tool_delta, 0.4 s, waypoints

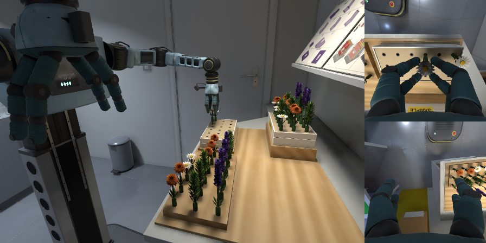R -153 66 259, 0 100 0, 42 0 91, 112, tips 19 -66 131, 19 66 131, -19 66 131, -19 -66 131. L 138 257 934, 0 100 0, 33 0 94, 18, tips 20 17 130, 19 -17 130, -19 -15 130, -19 16 130. Base. Camera 413, -2 32 95, 100 6 0

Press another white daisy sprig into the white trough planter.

Rt500500500i500500500r500500500 L500500516500500500485t499497499i500507497m501507497r501493498 B500500500
